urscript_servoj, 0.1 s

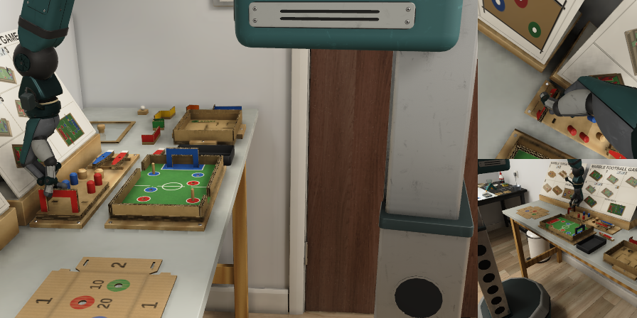R joints 3 73 83 24 -5, 538 -17 65, -60 -2 -80, 80 2 -60, 0, tips 53 55 112, 20 45 119, 5 40 64. Torso joints 844. Base. Camera -64 850 463, 27 -90 -33, -96 -28 -2
servoj([0.0603, 1.2786, 1.4477, 0.4148, -0.0859])
rq_move(255)
set_thumb([0.053, 0.055, 0.112])
set_index([0.020, 0.045, 0.119])
set_middle([0.005, 0.040, 0.064])
set_torso([0.844])
set_base([0.000, 0.000, 0.0000])

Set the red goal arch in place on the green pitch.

servoj([0.0605, 1.2845, 1.4455, 0.4096, -0.0861])
set_thumb([0.053, 0.053, 0.113])
set_middle([0.006, 0.041, 0.063])
